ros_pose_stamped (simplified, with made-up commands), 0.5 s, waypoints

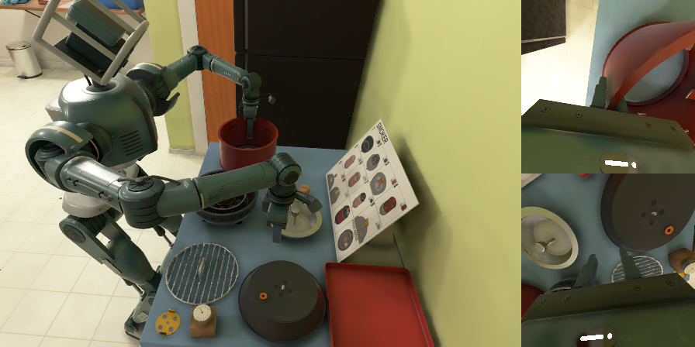R 585 -161 149, 0 0 -100, 0 -100 0, 40. L 357 398 99, 0 -2 -100, 17 -98 2, 9. Base. Camera 660 -734 803, -17 76 -62, 97 24 2
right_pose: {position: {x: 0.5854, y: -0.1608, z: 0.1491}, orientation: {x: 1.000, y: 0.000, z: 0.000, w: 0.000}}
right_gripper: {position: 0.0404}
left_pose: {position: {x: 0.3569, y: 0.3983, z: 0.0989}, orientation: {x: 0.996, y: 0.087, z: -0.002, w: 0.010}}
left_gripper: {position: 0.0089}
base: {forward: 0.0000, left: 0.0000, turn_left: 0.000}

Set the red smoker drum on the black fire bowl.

right_pose: {position: {x: 0.5850, y: -0.1611, z: 0.1495}, orientation: {x: 1.000, y: 0.000, z: 0.001, w: -0.001}}
left_pose: {position: {x: 0.3575, y: 0.3594, z: 0.1956}, orientation: {x: 0.996, y: 0.087, z: 0.001, w: 0.015}}
left_gripper: {position: 0.0000}
base: {forward: 0.0004, left: 0.0005, turn_left: 0.000}
